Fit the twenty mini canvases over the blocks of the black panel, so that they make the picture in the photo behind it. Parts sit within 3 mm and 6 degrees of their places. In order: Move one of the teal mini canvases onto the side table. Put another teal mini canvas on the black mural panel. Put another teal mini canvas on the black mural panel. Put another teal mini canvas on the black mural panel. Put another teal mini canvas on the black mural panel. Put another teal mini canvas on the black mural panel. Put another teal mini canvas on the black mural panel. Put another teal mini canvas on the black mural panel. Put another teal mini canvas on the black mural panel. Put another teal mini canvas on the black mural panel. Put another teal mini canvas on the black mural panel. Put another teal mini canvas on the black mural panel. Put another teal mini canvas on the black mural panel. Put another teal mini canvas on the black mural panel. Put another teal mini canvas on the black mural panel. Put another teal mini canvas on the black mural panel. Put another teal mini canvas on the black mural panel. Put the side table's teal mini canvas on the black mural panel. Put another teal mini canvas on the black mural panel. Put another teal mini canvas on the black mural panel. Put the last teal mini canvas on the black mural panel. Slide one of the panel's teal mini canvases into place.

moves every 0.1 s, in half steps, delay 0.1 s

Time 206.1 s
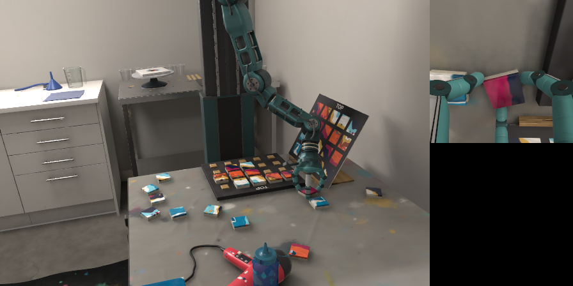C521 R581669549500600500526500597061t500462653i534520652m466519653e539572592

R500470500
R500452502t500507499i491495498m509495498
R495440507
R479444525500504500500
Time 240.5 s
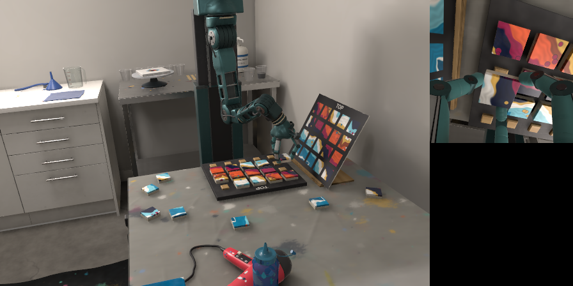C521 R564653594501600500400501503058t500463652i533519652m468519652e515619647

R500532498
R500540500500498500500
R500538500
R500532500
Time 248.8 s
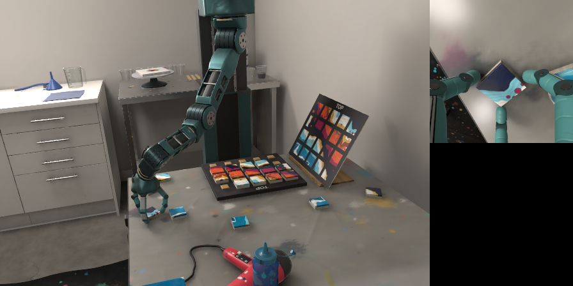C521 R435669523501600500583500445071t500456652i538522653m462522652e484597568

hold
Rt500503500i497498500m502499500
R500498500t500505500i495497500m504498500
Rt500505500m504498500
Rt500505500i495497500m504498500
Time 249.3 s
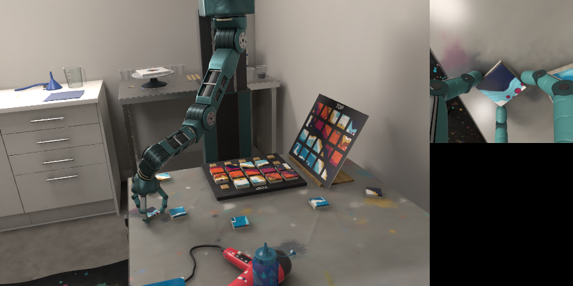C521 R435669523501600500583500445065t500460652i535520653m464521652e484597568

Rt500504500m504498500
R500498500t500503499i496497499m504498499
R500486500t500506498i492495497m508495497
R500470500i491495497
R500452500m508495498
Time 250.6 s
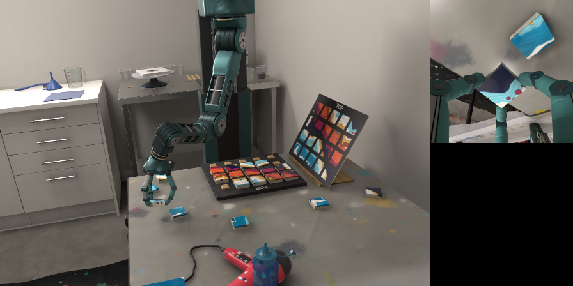C521 R443654518487591460554473420058t500463652i532518652m467519652e495610582

R524502511441578491500
R525502521443578487500
R523500529444580481500
R525496541448582476500
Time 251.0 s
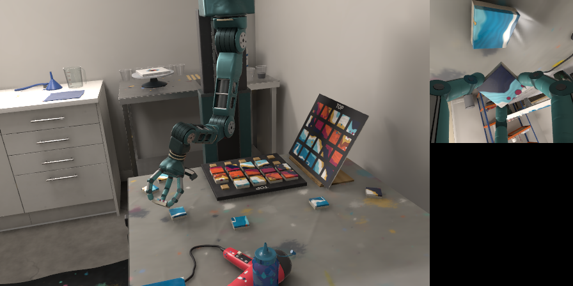C521 R448654519462570439507437423058t500463652i532518652m467519652e504617596

R525492550452582473500
R530496557457582469500
R535500562460582464500
R543504565463582458500
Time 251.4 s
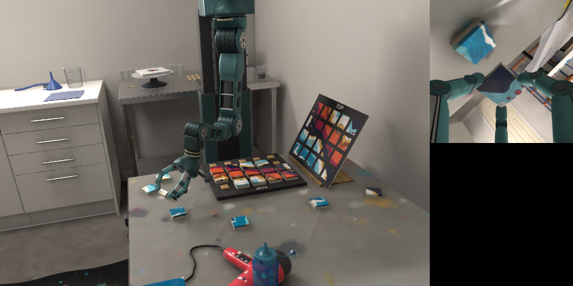C521 R453652529439559446457419460058t500463652i532518652m467519652e512620609

R549504566468580455500
R556502568472580452500
R565498567475580449500
R576496563480578443500
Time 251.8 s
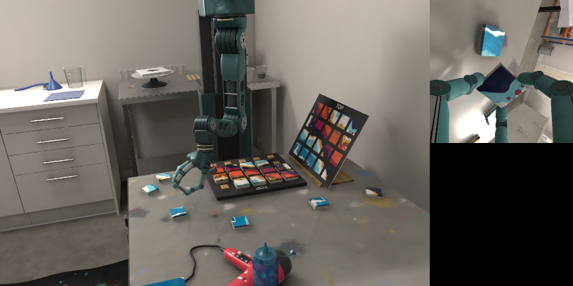C521 R463653543434569469426435513058t500463652i532518652m467519652e517620620

R585496559485576438500
R596498555490574435500
R601498548494570434500
R603498536498564435500
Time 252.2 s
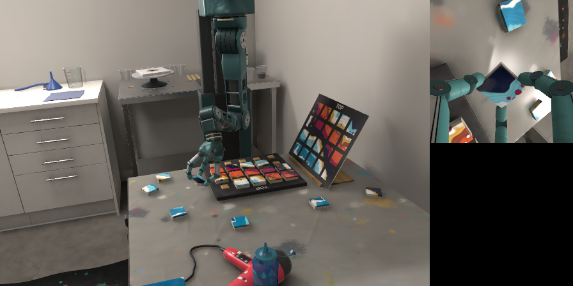C521 R481653556457590490426472561058t500463652i532518652m467519652e521620627

R597498524501556439500
R571500513504538456500
R542500504503520474500
hold
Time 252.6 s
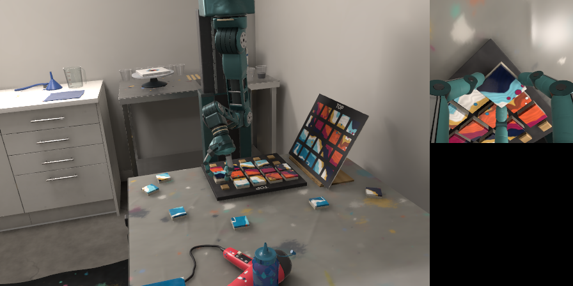C521 R501653562495600500449497586058t500463652i532518652m467519652e524619632

R504500499501502496500
hold
hold
R499516504500502500500
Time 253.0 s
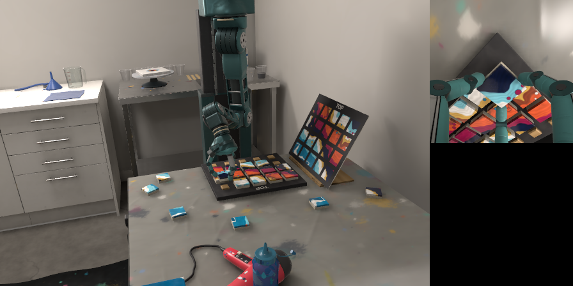C521 R504653562500600501452500588058t500463652i532518652m467519652e523619632

R499532508
R500540508
R502538502
R500534500
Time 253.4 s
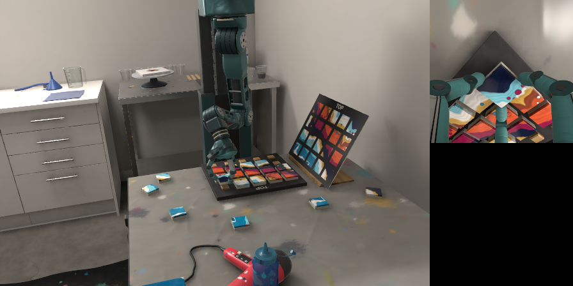C521 R504658563500600501453500588058t500463652i532518652m467519652e525618634

R498526500
R500518500
R500512500
hold
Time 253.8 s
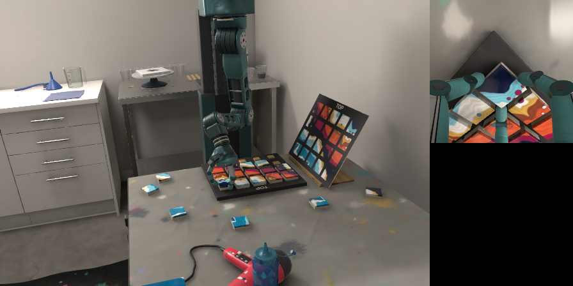C521 R504664563500600500453500588058t500463652i532518652m467519652e526618635

R502506500i493497499
hold
hold
R502498502t500504499i494497498m506496498
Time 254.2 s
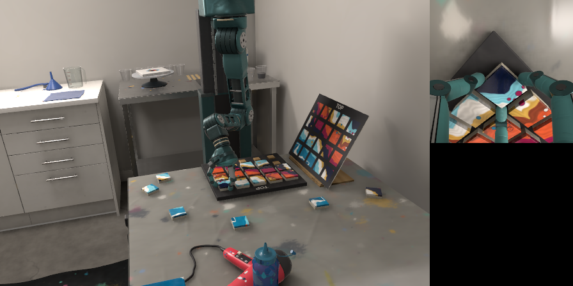C521 R504665563500600500453500588058t500464652i532519652m467519652e526618636

Rt500501500i498499500m502499500
Rt500499500i501500500m499500500
Rt500499500m499501500
R500496500t500498500i501501500m498501500
R500494500t500498500i502501500m497501500
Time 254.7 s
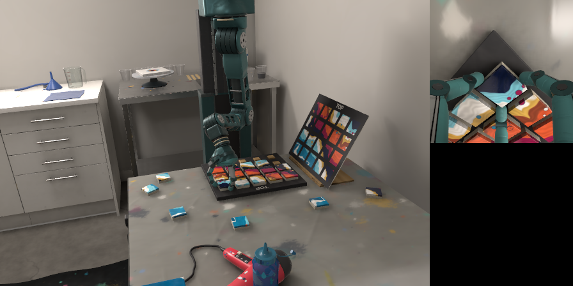C521 R504664563500600501453500588061t500462652i534520653m466520652e526618636

R500488500t500496500i503502500m496502500
R500480500m498501500
R498466500i502501500
R493458503t500498500i502501500m499500500
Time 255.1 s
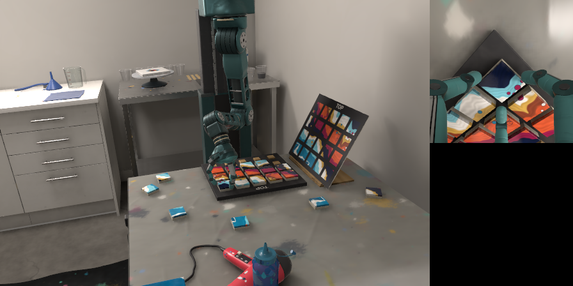C521 R504661563500600501453500588068t500458652i537521653m463521652e526618635

R472460507
R447472512
R411488508
R382502498
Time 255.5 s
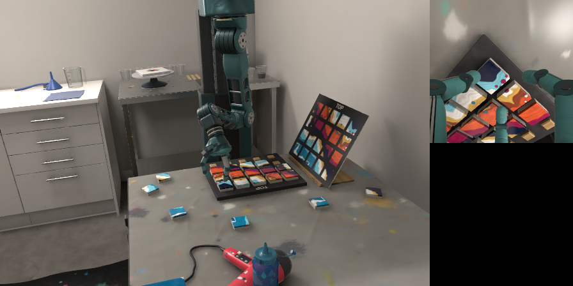C521 R496654565500600500453500588070t500457652i538522652m462522652e525619631

R365506493
R361506494
R360504500
R363504505
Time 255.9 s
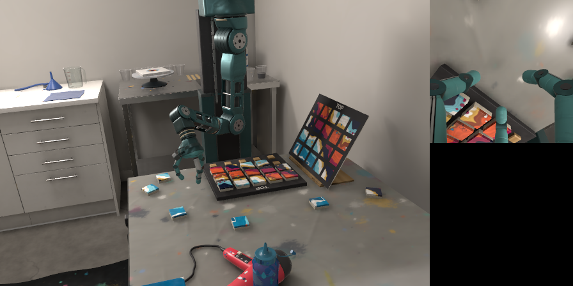C521 R469655564501600500453500588070t500457652i538522652m462522652e514620616

R364502511500502502500
R366502518
R374502521
R392502520
